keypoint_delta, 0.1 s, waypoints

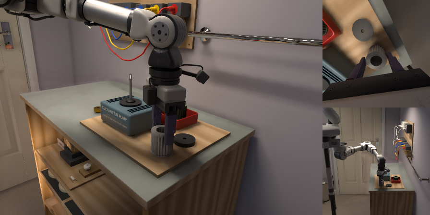R 13 234 463, 0 100 0, 40 0 -91, 60. Camera 294, 1 35 94, 100 -4 0

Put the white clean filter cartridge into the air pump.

R501499501501501494496500505
